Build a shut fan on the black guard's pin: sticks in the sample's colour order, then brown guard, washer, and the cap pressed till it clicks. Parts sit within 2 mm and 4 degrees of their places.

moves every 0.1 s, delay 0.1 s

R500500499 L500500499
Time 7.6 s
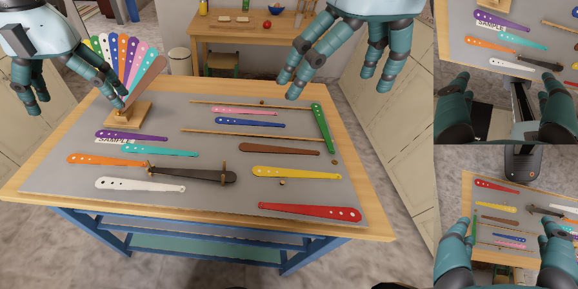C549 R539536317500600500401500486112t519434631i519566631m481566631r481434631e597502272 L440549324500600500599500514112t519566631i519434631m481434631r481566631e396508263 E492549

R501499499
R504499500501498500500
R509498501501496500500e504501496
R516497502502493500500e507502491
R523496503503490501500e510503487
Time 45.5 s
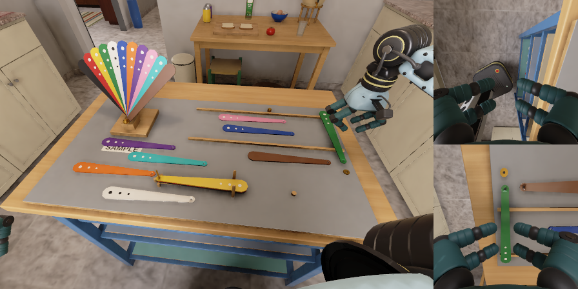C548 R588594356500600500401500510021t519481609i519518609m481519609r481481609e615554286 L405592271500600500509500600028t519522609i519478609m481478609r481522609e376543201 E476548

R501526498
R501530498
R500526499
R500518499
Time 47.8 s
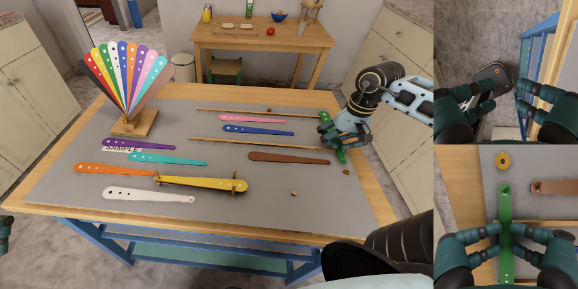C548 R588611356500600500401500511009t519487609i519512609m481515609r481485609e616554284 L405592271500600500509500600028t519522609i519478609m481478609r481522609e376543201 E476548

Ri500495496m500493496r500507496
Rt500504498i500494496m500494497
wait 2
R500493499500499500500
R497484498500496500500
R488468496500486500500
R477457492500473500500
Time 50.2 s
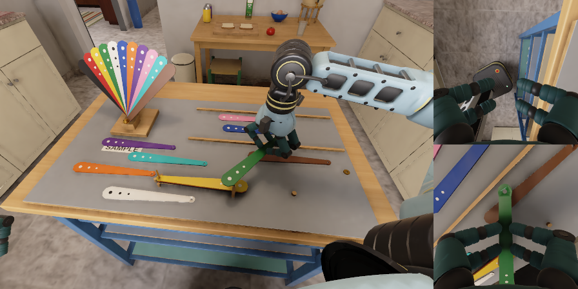C548 R527594337501600500580499439009t519487609i519512609m481514609r481486609e597547314 L405592271500600500509500600028t519522609i519478609m481478609r481522609e376543201 E476548

R452499484499441501500e464492528
R453499485500441501500
R453499485500441501500
R453500485500441501500
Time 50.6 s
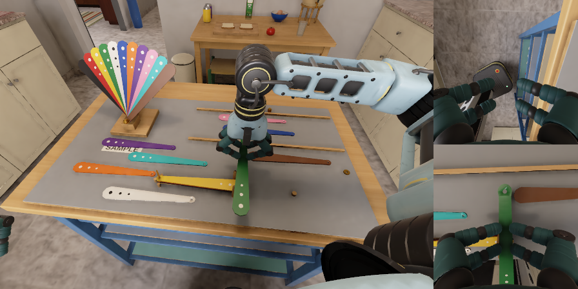C548 R513594333501600500600499496009t519487609i519512609m481514609r481486609e588545321 L405592271500600500509500600028t519522609i519478609m481478609r481522609e376543200 E476548

R452500485500442501500
R452500485500442501500e454497517
R452500485500442501500e453496514
R453499486500442501500
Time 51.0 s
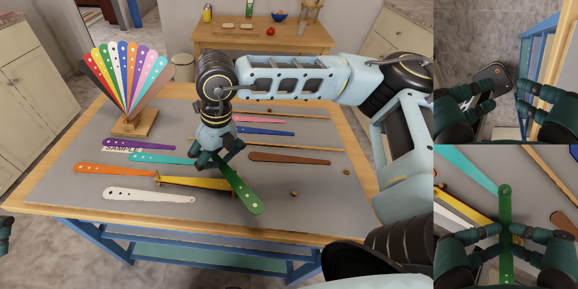C548 R496595328501600500579499561009t519487609i519512609m481514609r481486609e572544328 L405592271500600500509500600028t519522609i519478609m481478609r481522609e376543200 E476548

R457500487500447501500
R464503489500454501500
R476506492500469501500
R487509495500482501500
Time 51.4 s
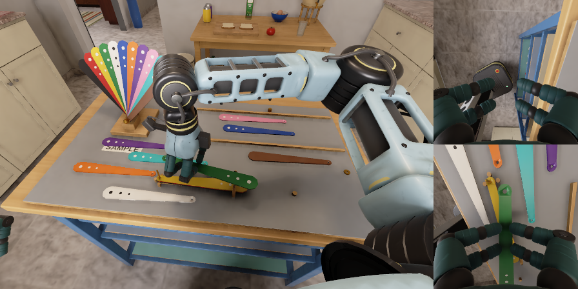C548 R480595323501600500522500598009t519487609i519512609m481514609r481486609e555544332 L405592271500600500509500600028t519522609i519478609m481478609r481522609e377543200 E476548

R496509498
R500508499
R501504500
Rt500504497m500494496r500505498
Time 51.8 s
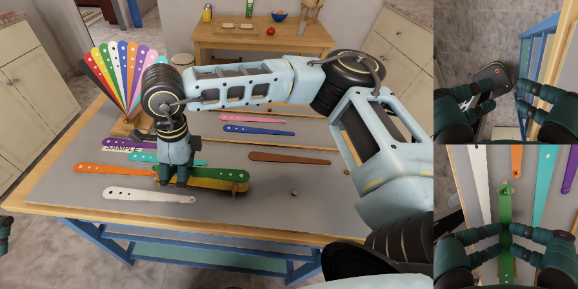C548 R478598322500600500511500599009t519487609i519512609m481514609r481486609e553545332 L405592271500600500509500600028t519522609i519478609m481478609r481522609e377543200 E476548

hold
hold
hold
hold
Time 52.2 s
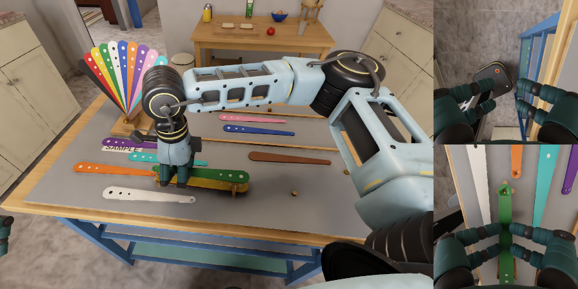C548 R478598322500600500512500599009t519487609i519512609m481514609r481486609e553545332 L405592271500600500509500600028t519522609i519478609m481478609r481522609e377543200 E476548

R502500500
R503500500
hold
hold
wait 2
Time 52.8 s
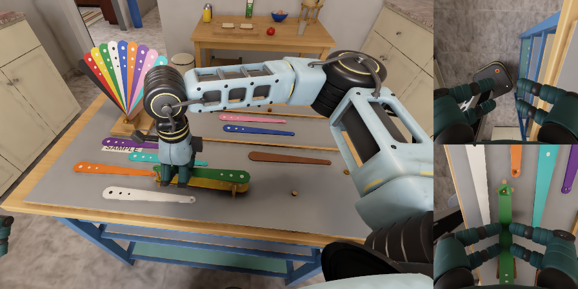C548 R478598322500600500512500599009t519487609i519512609m481514609r481486609e554546332 L405592271500600500509500600028t519522609i519478609m481478609r481522609e377543200 E476548

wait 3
R501500499
R501502499
R501504499
R501507499
R501510499
R501514499
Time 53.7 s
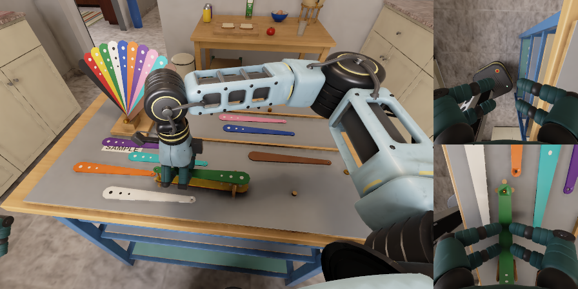C548 R478601322500600500512500599009t519487609i519512609m481514609r481486609e554546332 L405592271500600500509500600028t519522609i519478609m481478609r481522609e377543200 E476548

R501517499
R501518500
R501515499
R501511500t500503497i500495497m500495497r500504498
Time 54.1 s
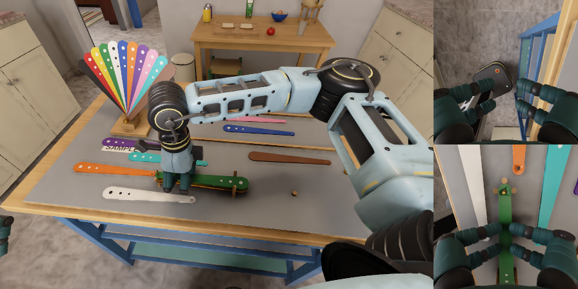C548 R478606322500600500512500599009t519487609i519512609m481514609r481486609e554549332 L405592271500600500509500600028t519522609i519478609m481478609r481522609e377543200 E476548

R501506499t500501499i500498499m500498499r500501499
R501503499t500499500i500501500m500501500r500499500
Rt500497500i500504500m500504500r500496500
Rt500495500i500505500m500505500r500495500
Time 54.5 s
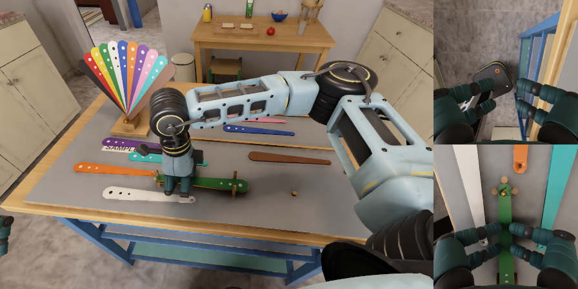C548 R478608322500600500512500599009t519487609i519512609m481514609r481486609e554550332 L405592271500600500509500600028t519522609i519478609m481478609r481522609e377543200 E476548

R501500500t500495500i500505500
Rm500502500r500498500
Ri500502500
hold
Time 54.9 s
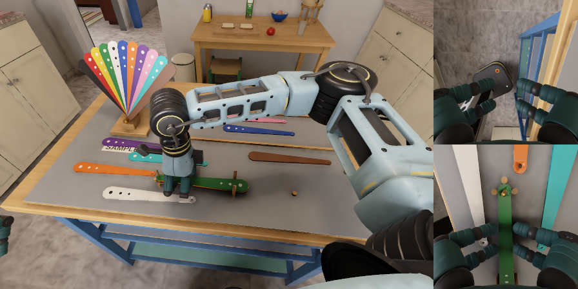C548 R478608322500600500512500599020t519481609i519518609m481519609r481481609e554550332 L405592271500600500509500600028t519522609i519478609m481478609r481522609e377543200 E476548

hold
R503492501500502500500 L509500507
R507483504500507500500 L518500516
R517470511500521500500 L533501531
R528462519500536500500 L545501543
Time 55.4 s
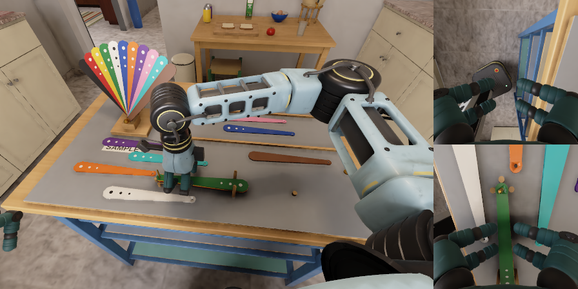C548 R479605323500600500516500599021t519481609i519518609m481519609r481481609e555549332 L408592275500600500509500600028t519522609i519478609m481478609r481522609e377541204 E476548

R537467525500548500500e536484493 L555502552e516457578
R541477529500555500500 L559502556
R543489530500558500500 L560503556
R543495530500559500500 L559504555
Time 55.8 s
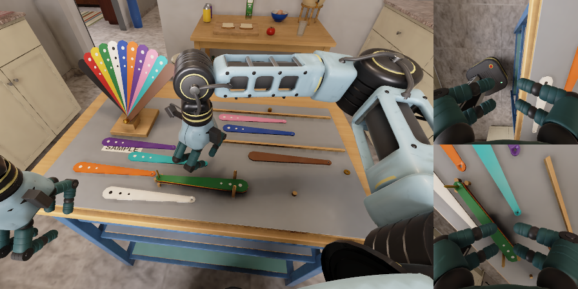C548 R492595333500600500572500569021t519481609i519518609m481519609r481481609e569544329 L428593294499600499509501600028t519522609i519478609m481478609r481522609e383525234 E476548

R543499530500559500500 L557510553
R543500530500560499500 L552518548e540500562
R543500530500560499500 L539528535
R543499530500559499500 L524533522
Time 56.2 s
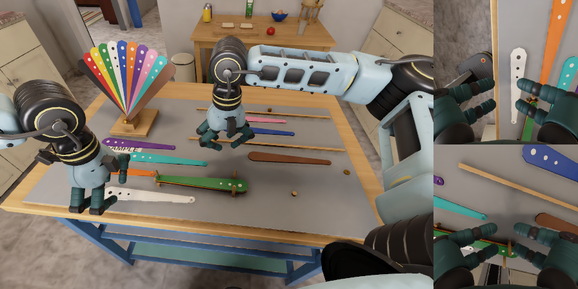C548 R507595343499600500600501505021t519481609i519518609m481519609r481481609e581545324 L445599311499600499509501600028t519522609i519478609m481478609r481522609e396524256 E476548

R543499529500559499500 L510530509
R542499529500559499500 L503522503
R542499529501559499500 L500512500
R542499530501559499500e517501488
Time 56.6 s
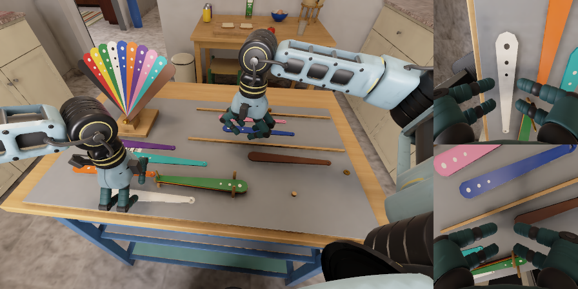C548 R520595353499600499585500447021t519481609i519518609m481519609r481481609e588546321 L448607313500600500509500600028t519522609i519478609m481478609r481522609e398527260 E476548

R542499530501559499500e513499490
R542500530500559499500e511498491
R540507528500556499500
R536516525500551499500
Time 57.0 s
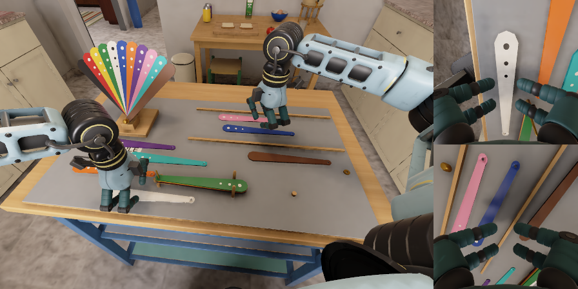C548 R534595363500600499531500405021t519481609i519518609m481519609r481481609e593546316 L448607314500600500509500600028t519522609i519478609m481478609r481522609e398528261 E476548

R527526518501537499500
R516532511501523499500
R507528504501511500500
R502520500
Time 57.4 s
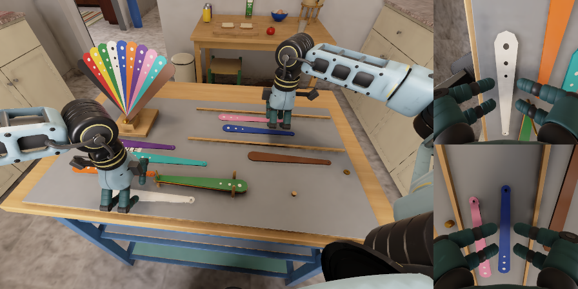C548 R543603370500600499489499401021t519481609i519518609m481519609r481481609e596548315 L448607314500600500509500600028t519522609i519478609m481478609r481522609e398528260 E476548

R500510499
hold
hold
hold
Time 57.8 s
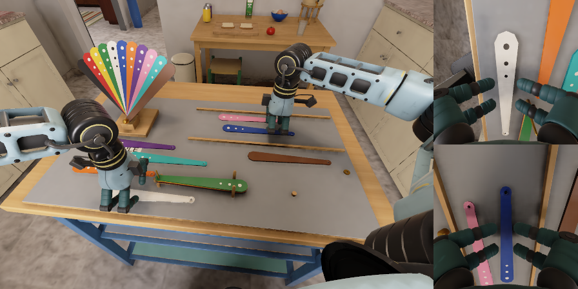C548 R543607370500600500487500401021t519481609i519518609m481519609r481481609e596550314 L448607314500600500509500600028t519522609i519478609m481478609r481522609e398528260 E476548

hold
hold
R499499498 L499500498
R498499498
hold
L499499499
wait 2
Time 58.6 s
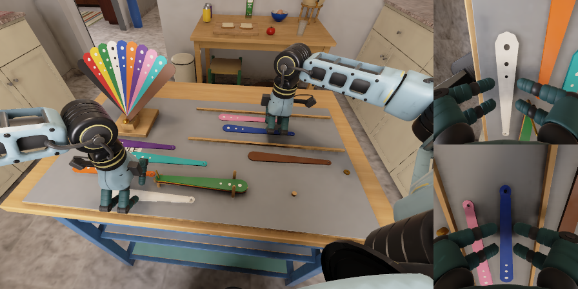C548 R543607370500600500487500401021t519481609i519518609m481519609r481481609e596550315 L447607314500600500509500600028t519522609i519478609m481478609r481522609e398528260 E476548

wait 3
L499502499
L500505499
L500510499
L500513499
L499513499
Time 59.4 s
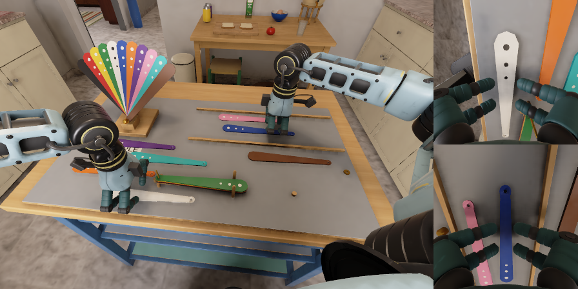C548 R543607370500600500487500401021t519481609i519518609m481519609r481481609e596550315 L447609314500600500509500600028t519522609i519478609m481478609r481522609e398529261 E476548

L499510499t500495500i500505500m500505500r500495500
hold
L500502499500500500500t500495500i500505500m500505500r500495500
Lt500499500m500505500r500495500
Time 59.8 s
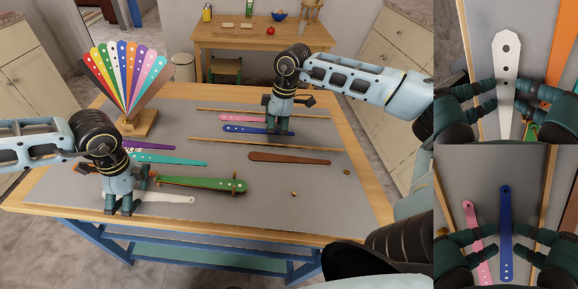C548 R543607370500600500487500401021t519481609i519518609m481519609r481481609e596550314 L447613314500600500509500600022t519519609i519481609m481481609r481519609e398530262 E476548

Lt500501500i500499500m500505500r500495500
Lt500499500i500501500m500501500r500499500
Lt500497499i500503499m500502499r500498499
Lt500496498i500506497m500504497r500496497
Lt500496497i500507496m500506496r500494496
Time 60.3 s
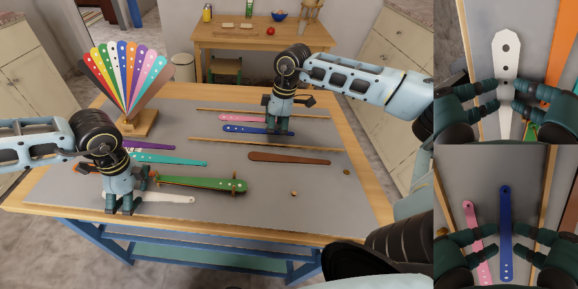C548 R543607370500600500487500401021t519481609i519518609m481519609r481481609e596550315 L447612314500600500509500600018t519517609i519483609m481484609r481516609e398530262 E476548

Lt500496497
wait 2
L499493498
L500484499500502500500
L505468499500509500500
L511457500500520500500
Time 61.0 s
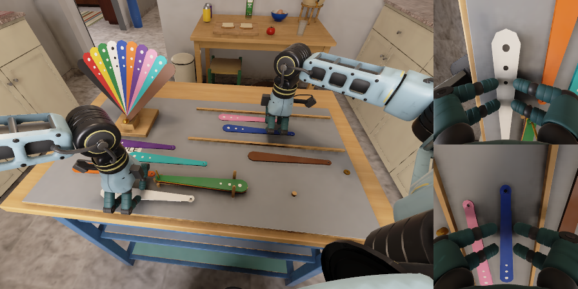C548 R543607370500600500487500401021t519481609i519518609m481519609r481481609e596550314 L448608314500600500512500599018t519517609i519483609m481484609r481516609e398528261 E476548

L519456501500535500500e509486501
L525463502500547500500
L529477502500554500500
L531488502500557500500
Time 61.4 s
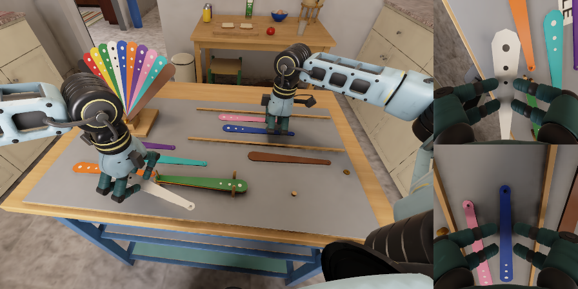C548 R543607370500600500487500401021t519481609i519518609m481519609r481481609e596550315 L454596315500600500550500587018t519517609i519483609m481484609r481516609e400525261 E476548

L531496502500558499500
L531499502500558499500
L531500503500558499500e519509517
L531500502500558500500
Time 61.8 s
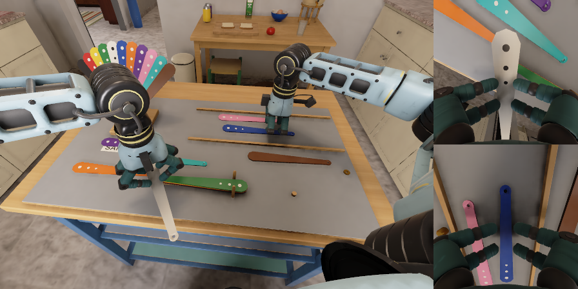C548 R543607370500600500487500401021t519481609i519518609m481519609r481481609e596550314 L465594316500600500593500536018t519517609i519483609m481484609r481516609e405527267 E476548

L531500502500558500500
L531500502500558499500
L531500502500558499500
L531500502501558499500
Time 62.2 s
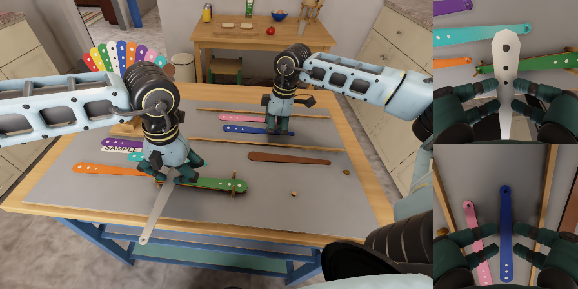C548 R542607370500600500487500401021t519481609i519518609m481519609r481481609e596550314 L477594317500600499592500461018t519517609i519483609m481484609r481516609e414531274 E476548

L531499502501558499500
L531499502501558499500
L531499502500558500500e526506510
L530500502500557500500
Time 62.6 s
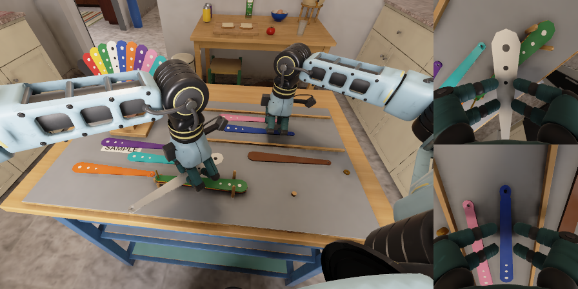C548 R542607370500600500487500401021t519481609i519518609m481519609r481481609e596550314 L487594318500600500547500412018t519517609i519483609m481484609r481516609e423535278 E476548

L527501502500552500500
L523503501500544499500
L515507500501529499500
L507510500501516499500
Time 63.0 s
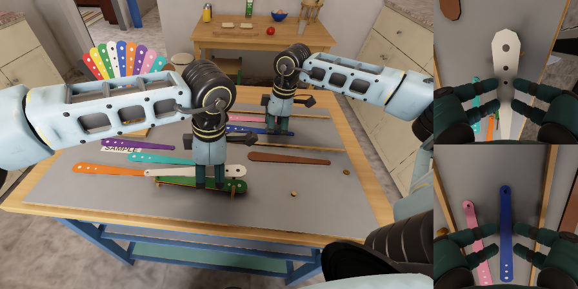C548 R542608370500600500487500401021t519481609i519518609m481519609r481481609e595550314 L496595319500600499494499400018t519517609i519483609m481484609r481516609e430537280 E476548

L502510499
L500507499
hold
hold
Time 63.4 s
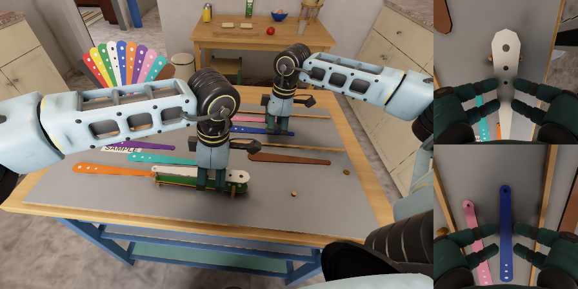C548 R542607370500600500487500401021t519481609i519518609m481519609r481481609e596550314 L497598320500600500489500401018t519517609i519483609m481484609r481516609e430538281 E476548

L499500498
hold
hold
hold
hold
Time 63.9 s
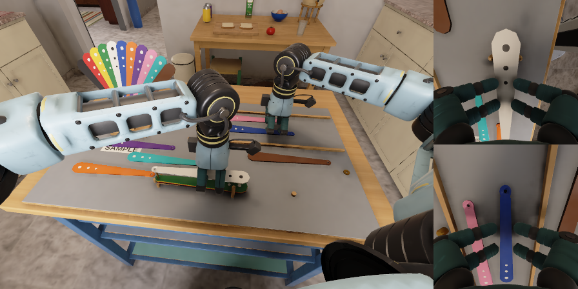C548 R542608370500600500487500401021t519481609i519518609m481519609r481481609e596550314 L496598319500600500489500401018t519517609i519483609m481484609r481516609e430538281 E476548

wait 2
L500500499
L500502500
L500504500
L499505499
L499505498
L499504498
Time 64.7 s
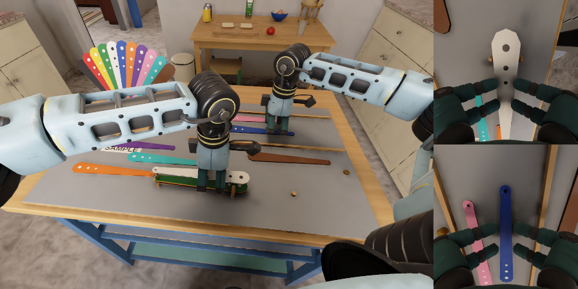C548 R542608370500600500487500401021t519481609i519518609m481519609r481481609e596550314 L497600320500600500489500401018t519517609i519483609m481484609r481516609e430539281 E476548

hold
hold
hold
L499502499
L499506499
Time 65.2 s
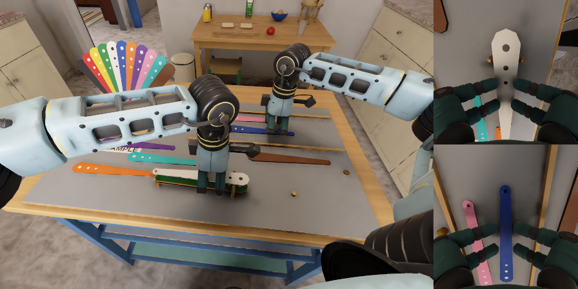C548 R542608370500600500487500401021t519481609i519518609m481519609r481481609e596550314 L497601320500600500489500401018t519517609i519483609m481484609r481516609e430540281 E476548

L499512499
L500516499
L500515498
L500512498t500497499i500505497m500505497r500496498
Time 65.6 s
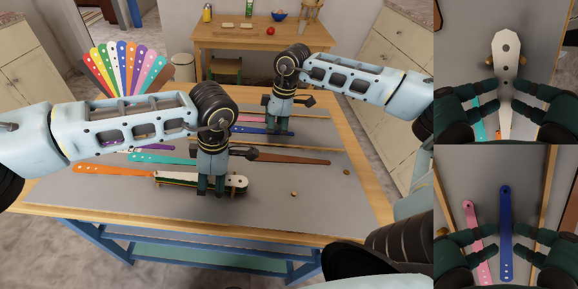C548 R542607370500600500487500401021t519481609i519518609m481519609r481481609e596550314 L496604320500600500489500401018t519517609i519483609m481484609r481516609e430541281 E476548

L499507498t500499499i500502499m500502499r500499499
Lt500501500i500499500m500499500r500501500
L500501499t500503500i500496500m500496500r500503500
Lt500505500i500495500m500495500r500505500
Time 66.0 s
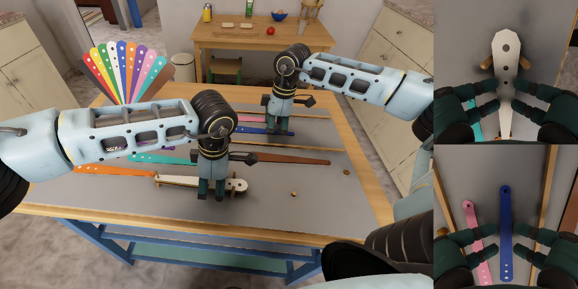C548 R542607370500600500487500401021t519481609i519518609m481519609r481481609e596550315 L496607320500600500489500401019t519518608i519482609m481484609r481516608e430543282 E476548

hold
Lt500502500i500498500
Lm500498500r500502500
Lm500498500r500502500
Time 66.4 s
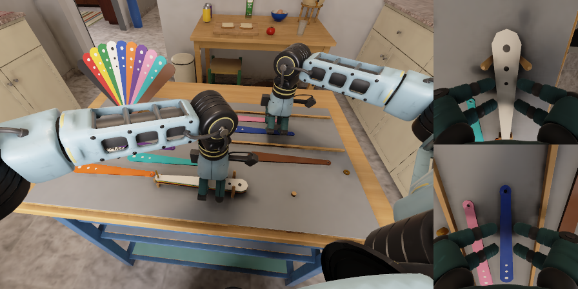C548 R542608370500600500487500401021t519481609i519518609m481519609r481481609e596550314 L497608320500600500489500401028t519522609i519478609m481479609r481521609e431543282 E476548

R499500498 L498495498500498500500
R499502498 L496488497500495500500
R499506498500500499500 L489478493500486500500
R499511498 L479467488500473500500
R499513498 L469464482500460500500
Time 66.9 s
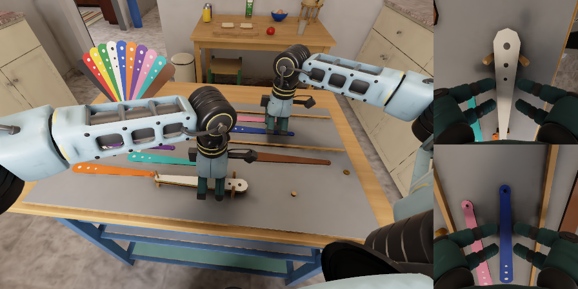C548 R542609370500600500487500401021t519481609i519518609m481519609r481481609e595550315 L495603319500600500499500400028t519522609i519478609m481478609r481522609e427539280 E476548

R499511499 L463471479500450500500
R500507499t500505500i500495500m500495500r500505500 L460482477499445500500e462480480
R500503499 L459491476499444500500
Rt500505500i500495500m500495500r500505500 L458495476499443500500
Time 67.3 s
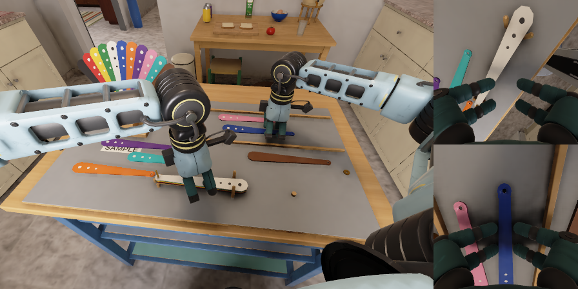C548 R542612370501600500487500401019t519482609i519518609m481518609r481482609e595551315 L484595313501600501546500411028t519522609i519478609m481478609r481522609e417534276 E476548

Rt500505500i500495500m500495500r500500501 L458497475499443501500
Rt500505500i500495500m500501500r500499500 L458498476499443500500
Rt500503500i500495500 L458499476499443500500
Rt500501499i500498499m500498499r500502499 L458499476499443500500e468491468
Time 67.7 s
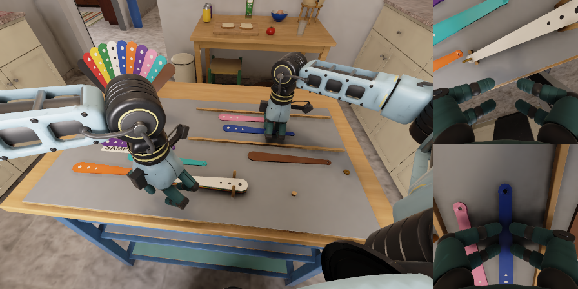C548 R542612370500600500487500401009t519488609i519512609m481514609r481485609e595551315 L471593305500600501591500458028t519522609i519478609m481478609r481522609e404529267 E476548

Rt500503497i500496496m500495497r500505497 L458499476499443501500e470490466
Rt500504496i500494495m500492496r500508496 L458498476499443501500e472490463
L458499476499443500500
L458498476499443500500
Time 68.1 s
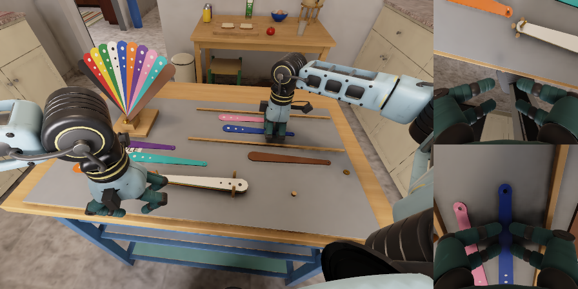C548 R542613370500600500487500401009t519487609i519512609m481514609r481486609e595551315 L455593297500600501595499531028t519522609i519478609m481478609r481522609e391526252 E476548

L458498476499443500500
L458498476499443501500
L459499476499444501500e480503456
L464499479499451501500e485504462
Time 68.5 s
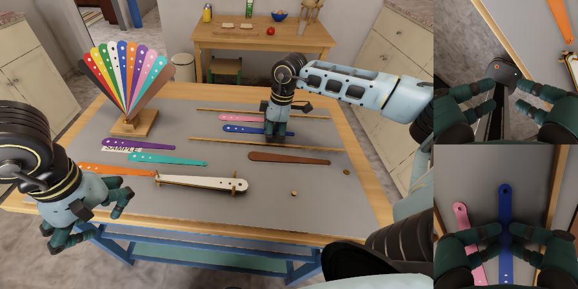C548 R542613370500600500487500401009t519487609i519512609m481514609r481486609e596551315 L443592290501600501562499579028t519522609i519478609m481478609r481522609e384526240 E476548

L472499483499461500500e489504469
L482500489499474500500
L490500494
hold
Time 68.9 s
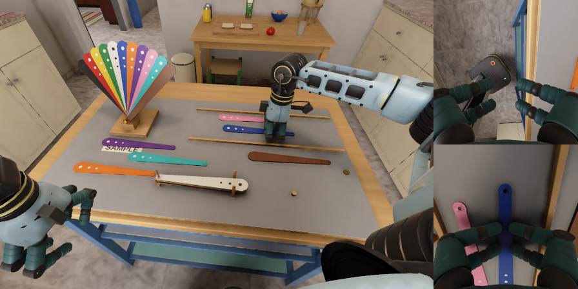C548 R542613370500600500487500401009t519487609i519512609m481514609r481486609e596551315 L432592284501600500517500599028t519522609i519478609m481478609r481522609e380528229 E476548

hold
hold
hold
R500493499
R499483498500498500500
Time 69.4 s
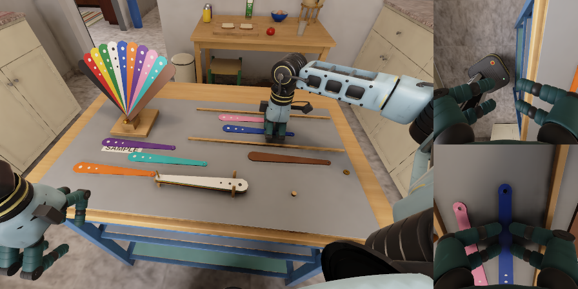C548 R542613370500600500487500401009t519487609i519512609m481514609r481486609e596551315 L431592284500600500513500599028t519522609i519478609m481478609r481522609e380528228 E476548

R493468494500491500500
R485456488500480500500
R474455480500466500500
R466462475500454500500
